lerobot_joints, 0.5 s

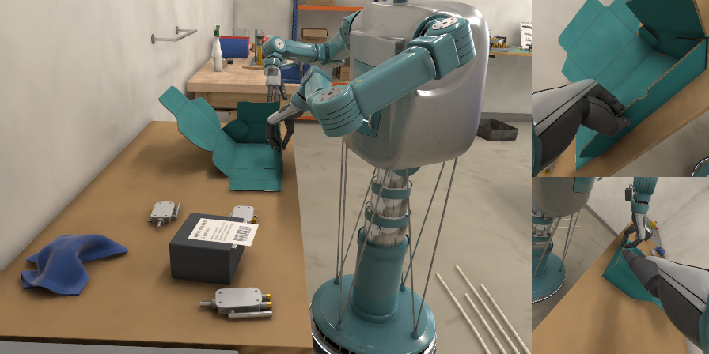R joints -19 64 22 126 97 -74 -50, 316 -321 956, 1 3 -100, 32 95 4, 29, tips 55 104 74, 27 143 97, 5 152 104. L joints 69 10 -93 116 29 -94 88, 364 -49 906, -5 1 -100, -97 25 5, 0, tips 16 -39 123, 21 -51 125, 4 -52 124. Torso joints 333. Base. Camera 700 1126 1331, -22 -89 -40, -97 23 2
{"right_j1.pos": -18.5, "right_j2.pos": 63.9, "right_j3.pos": 22.3, "right_j4.pos": 125.8, "right_j5.pos": 97.2, "right_j6.pos": -73.7, "right_j7.pos": -50.0, "right_grip.pos": 30, "right_thumb_x.pos": 55.2, "right_thumb_y.pos": 103.8, "right_thumb_z.pos": 74.3, "right_index_x.pos": 27.1, "right_index_y.pos": 143.4, "right_index_z.pos": 96.8, "right_middle_x.pos": 4.9, "right_middle_y.pos": 151.6, "right_middle_z.pos": 103.8, "left_j1.pos": 69.0, "left_j2.pos": 10.3, "left_j3.pos": -92.6, "left_j4.pos": 116.1, "left_j5.pos": 28.7, "left_j6.pos": -94.3, "left_j7.pos": 87.8, "left_grip.pos": 0, "left_thumb_x.pos": 15.9, "left_thumb_y.pos": -39.1, "left_thumb_z.pos": 123.1, "left_index_x.pos": 21.0, "left_index_y.pos": -50.8, "left_index_z.pos": 125.2, "left_middle_x.pos": 4.5, "left_middle_y.pos": -51.5, "left_middle_z.pos": 124.2, "t1.pos": 333.4, "forward.pos": 0.0, "left.pos": 0.0, "turn_left.pos": 0.0}

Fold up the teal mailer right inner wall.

{"right_j1.pos": 17.0, "right_j2.pos": 66.7, "right_j3.pos": -15.6, "right_j4.pos": 131.5, "right_j5.pos": 81.4, "right_j6.pos": -80.3, "right_j7.pos": -26.6, "right_grip.pos": 31, "right_thumb_x.pos": 55.2, "right_thumb_y.pos": 103.8, "right_thumb_z.pos": 74.3, "right_index_x.pos": 26.9, "right_index_y.pos": 143.0, "right_index_z.pos": 97.0, "right_middle_x.pos": 4.9, "right_middle_y.pos": 154.6, "right_middle_z.pos": 99.8, "left_j1.pos": 68.7, "left_j2.pos": 10.3, "left_j3.pos": -92.8, "left_j4.pos": 115.8, "left_j5.pos": 28.7, "left_j6.pos": -93.9, "left_j7.pos": 87.7, "left_grip.pos": 0, "left_thumb_x.pos": 20.4, "left_thumb_y.pos": -65.9, "left_thumb_z.pos": 110.1, "left_index_x.pos": 18.8, "left_index_y.pos": -29.1, "left_index_z.pos": 113.4, "left_middle_x.pos": 4.9, "left_middle_y.pos": -46.4, "left_middle_z.pos": 121.7, "t1.pos": 333.1, "forward.pos": 0.0, "left.pos": 0.0, "turn_left.pos": 0.0}
